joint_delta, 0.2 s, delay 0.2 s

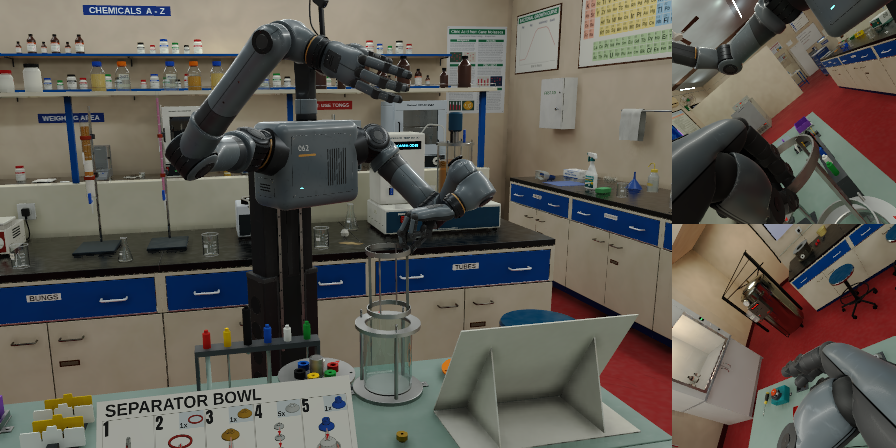R joints 61 70 -14 83 -89 66 -90, 646 -206 794, 35 91 -23, 84 -42 -35, 96, tips 17 -13 122, 29 106 123, 6 107 125, -18 107 121. L joints 33 27 -19 103 101 -96 -58, 461 18 381, -18 -35 -92, 42 82 -39, 0, tips 17 -39 122, 24 -54 125, 6 -54 124, -14 -43 56. Torso joints 828. Base. Camera 1494 -996 730, -78 59 -20, 61 79 -2

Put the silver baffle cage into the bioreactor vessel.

L495498499493502499484500t505472486i498518491m500514492r500500500 B500500500
